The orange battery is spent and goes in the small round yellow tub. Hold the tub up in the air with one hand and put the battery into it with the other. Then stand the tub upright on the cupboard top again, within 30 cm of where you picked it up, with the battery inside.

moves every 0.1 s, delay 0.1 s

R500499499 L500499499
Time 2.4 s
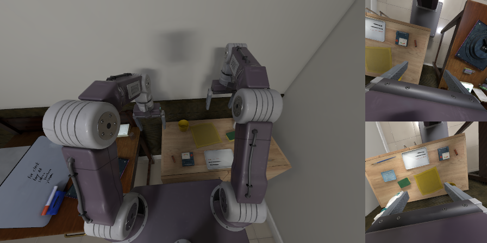C550 R547613370500600500400500492110e545553307 L460629348500600500400500492110e453545287

R497504500499503502500 L501502498
R494511501497509506500 L503506497500499500500
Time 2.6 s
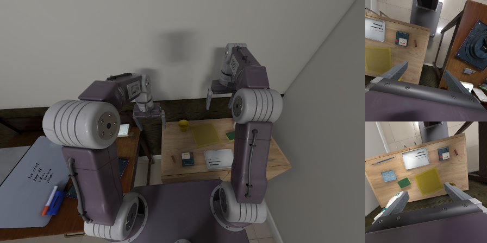C550 R547613370499600499400499493110e545553308 L460630348500600500400500492110e453545287

R491520502495515510500 L506511495500498500500
R487527503493520514500 L509515494500497500460
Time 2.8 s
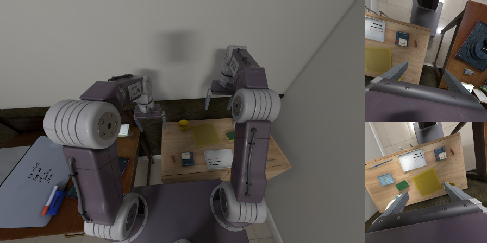C550 R545617371492600496400492504110e546555310 L461632347500600500400500490110e454545287

R485530504491524517500 L512519493500496500460
R484531505491525517500 L513522492500495500460
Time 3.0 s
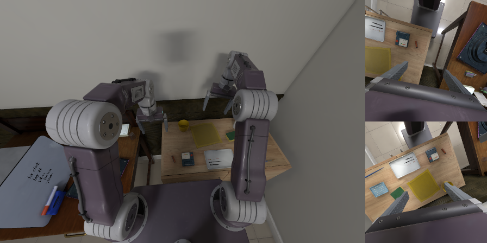C550 R543622371482598493403484517110e547557312 L463635346500600500401500488098e454545287

R484531506491525517500 L514524491500495500460
R484531506492525517500 L514524491501496499468
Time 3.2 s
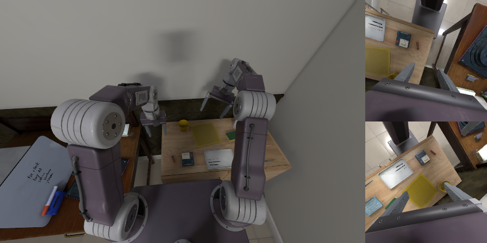C550 R539629373469595491410474536110e550561315 L466640345499600499401499485055e455546287

R484530506492525517500 L514525491501496499500
R484529507492524517500 L513525491500495500500
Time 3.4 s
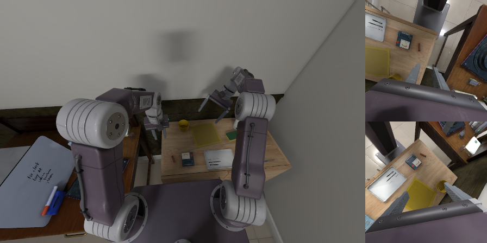C550 R536636374456589492423466554110e553564318 L469646343500600500402500482038e456546288

R484530508492524517500 L513525491500495500500
R484530509491525517500 L513526492500495499500
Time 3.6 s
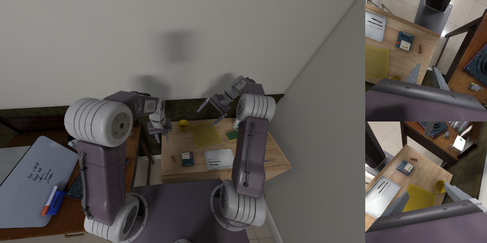C550 R533642376444582495438462568110e556567320 L472651341499600500402499478038e458547290

R484529509491525517500 L512526492500495499500
R485529509492525517500 L511526492500495500500
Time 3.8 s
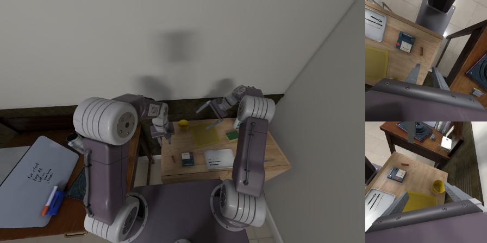C550 R528651379431572503462461584110e560572322 L475659339500600499404500474038e461549293

R485529509492525517500 L511526493501496500500
R486529510492525517500 L511527493501496499500
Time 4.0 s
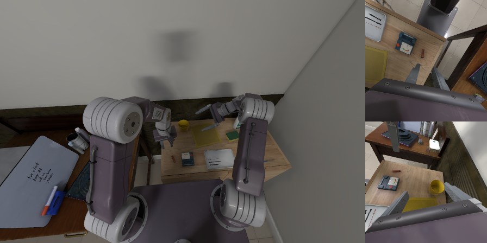C550 R525657381424563512483463591110e562576324 L478664338499600500404499470038e463551295

R486529511491525516500 L510528493500495499500
R486529512491525516500 L508528494500495500500
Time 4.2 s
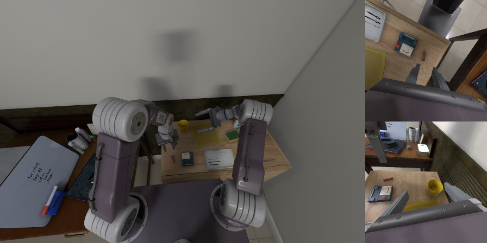C550 R523662383420557519499467594110e563578325 L480669337500600500405500468038e464552296

R485528512492525517500 L507527495500495500500
R485528512492525517500 L506527495501496499500
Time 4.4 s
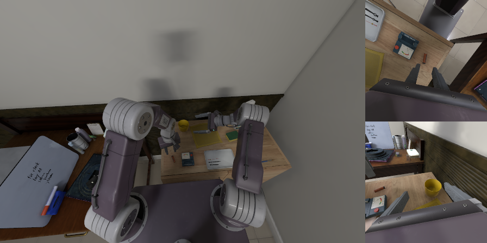C550 R520668386418549531520475595110e564583327 L481675336499600500407499464038e467556299

R486528513492525516500 L505525496501496499500
R486527514492524516500 L503521497500497500500
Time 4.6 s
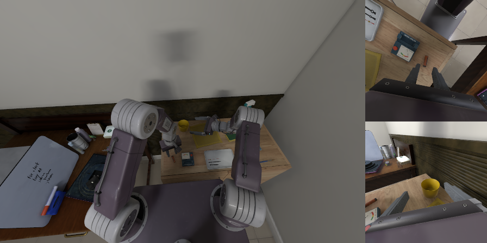C550 R517674389419541543540484590110e563589329 L483681335500600500408500462038e469559302

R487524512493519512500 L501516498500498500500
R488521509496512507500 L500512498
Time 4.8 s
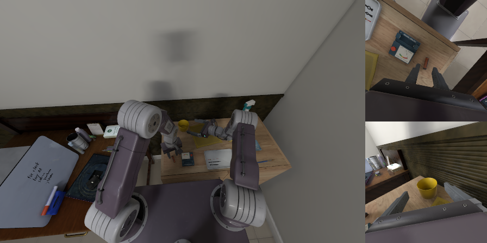C550 R515680392423535554556496583110e562596331 L484686335500600500409499460038e471562305

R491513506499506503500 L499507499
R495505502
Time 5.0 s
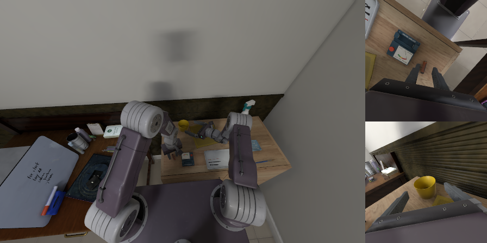C550 R513685394425533558561500579110e559601333 L484688334500600500409500459038e471564306

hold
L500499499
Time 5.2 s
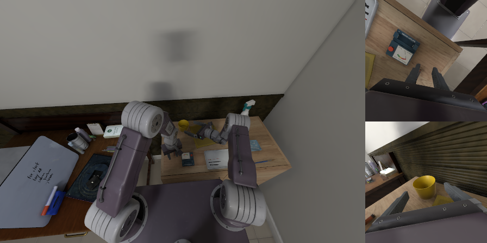C550 R512685394426532559562500578110e558603333 L484688335500600500409500459038e472564306

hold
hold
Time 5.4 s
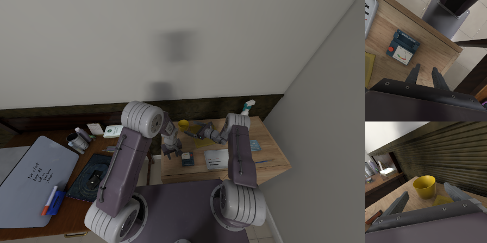C550 R512685394426533559562500578110e558603333 L484688335500600500409500459038e471564306

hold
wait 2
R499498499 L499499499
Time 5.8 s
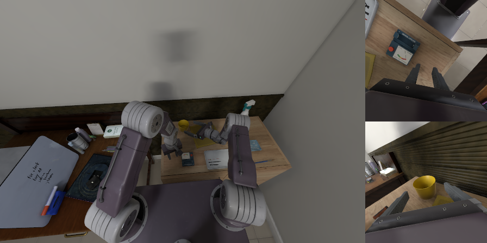C550 R512685394426533559562500578110e558603333 L484688335500600500409500459038e471564306

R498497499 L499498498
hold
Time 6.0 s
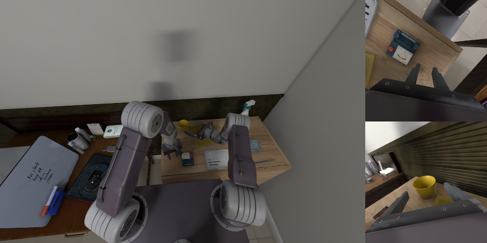C550 R512685394426533559562500578110e558603333 L484688335500600500409500459038e471564306

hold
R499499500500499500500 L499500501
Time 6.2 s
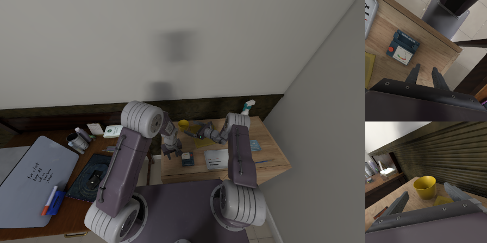C550 R512685394426533559562500578110e558602333 L484688334500600500409500459038e471564306

R496501504500496500500 L500499511500503500500
R492502509500492500500 L501498523500505500500
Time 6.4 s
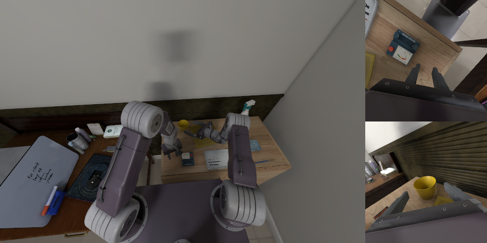C550 R511685395425533558561500579110e558602333 L484688335500600500409500460038e471564306

R485506512500488500500 L502498534500507500500
R479509513500488500500 L502499540500509500500
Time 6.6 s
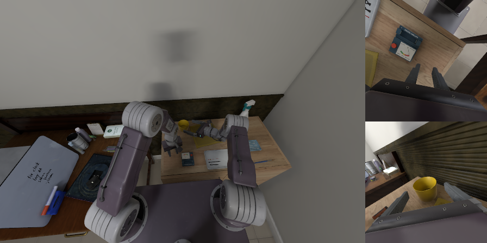C550 R509686397421532552555500583110e557605334 L484688341500600500407500464038e471566308

R476510512500492500500 L502503541501510499500
R477509511 L502509537501509499500
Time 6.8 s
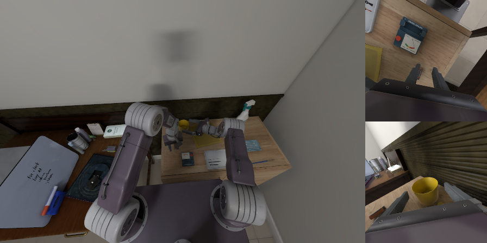C550 R504688400417532545548500588110e556611334 L485688350500600499404500471038e470569311

R481507508 L501519523501506500500
R486504505 L500526510501503500500
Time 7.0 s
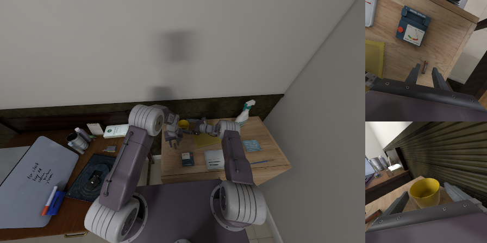C550 R500690402416532544546500589110e553616334 L485691357500600499403500477038e470575315

R490503504 L500523502
R492502503 L500516499
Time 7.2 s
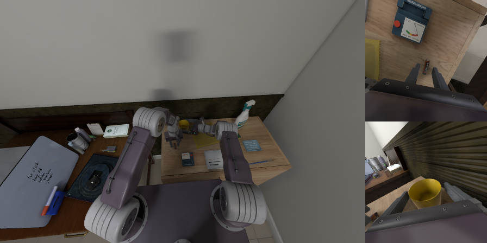C550 R497691403416533544547500588110e551618334 L485697359500600499402500478038e471580317

R495501502 L500508499
hold
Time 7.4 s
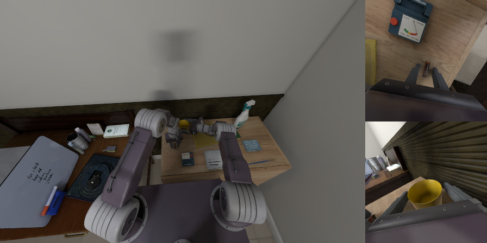C550 R496692404416532544547500588110e549620334 L485700359500600500402500478038e471583318

hold
hold
hold
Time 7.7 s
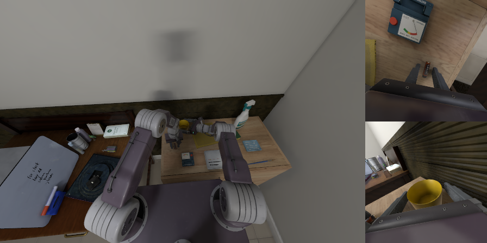C550 R496692405416532544547500588110e549620334 L485700359500600500402500478038e471583319

R500499499500500500469 L499499499500500500462
hold
hold
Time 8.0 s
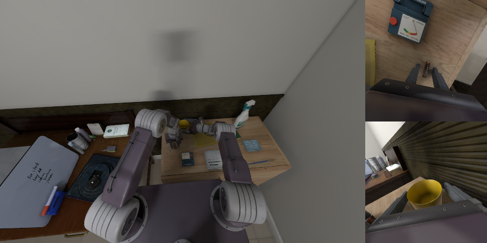C550 R496692405416532544547500588102e549620334 L485700359500600500402500478033e471583319

hold
R499495498 L500493499
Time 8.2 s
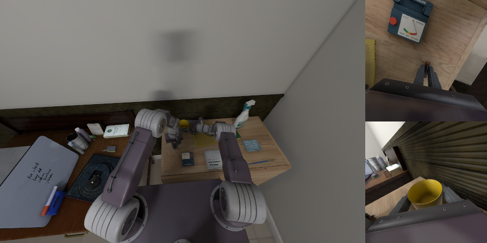C550 R496692405416532544547500588082e549620334 L485700359500600500402500478013e471583319

R499487498500500500496 L500483499
R498477496500499500500 L500470499500503500500
